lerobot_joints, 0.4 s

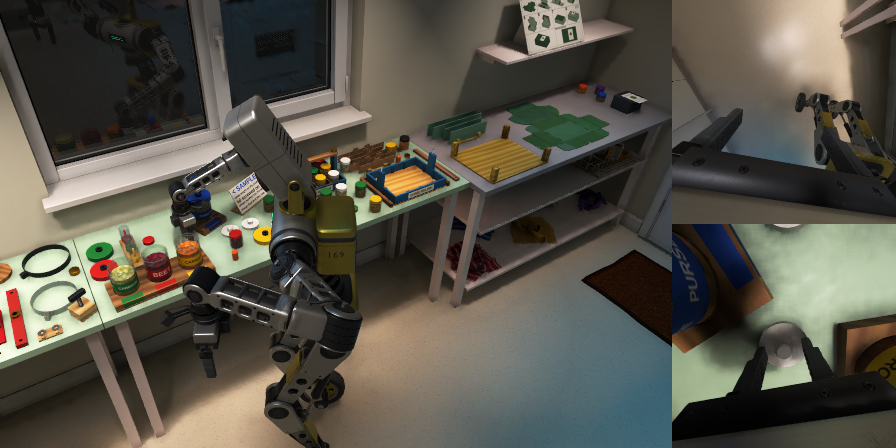R joints 75 57 -97 81 -95 70 -11, 474 -367 27, 0 0 -100, -58 81 0, 48. L joints 52 121 -29 126 -59 99 -162, 221 413 335, 0 0 -100, 0 -100 0, 110. Torso joints 411. Base. Camera -12 1185 1307, -4 -78 -62, -100 4 1
{"right_j1.pos": 75.2, "right_j2.pos": 57.5, "right_j3.pos": -96.8, "right_j4.pos": 80.9, "right_j5.pos": -95.0, "right_j6.pos": 69.6, "right_j7.pos": -10.9, "right_grip.pos": 44, "left_j1.pos": 51.7, "left_j2.pos": 121.2, "left_j3.pos": -29.3, "left_j4.pos": 126.0, "left_j5.pos": -59.0, "left_j6.pos": 99.0, "left_j7.pos": -162.4, "left_grip.pos": 100, "t1.pos": 410.8, "forward.pos": 0.0, "left.pos": 0.0, "turn_left.pos": 0.0}

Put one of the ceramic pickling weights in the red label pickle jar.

{"right_j1.pos": 75.2, "right_j2.pos": 57.4, "right_j3.pos": -96.8, "right_j4.pos": 80.8, "right_j5.pos": -95.0, "right_j6.pos": 69.6, "right_j7.pos": -10.9, "right_grip.pos": 0, "left_j1.pos": 51.7, "left_j2.pos": 121.2, "left_j3.pos": -29.2, "left_j4.pos": 126.0, "left_j5.pos": -59.0, "left_j6.pos": 99.0, "left_j7.pos": -162.4, "left_grip.pos": 100, "t1.pos": 410.8, "forward.pos": 0.0, "left.pos": 0.0, "turn_left.pos": 0.0}
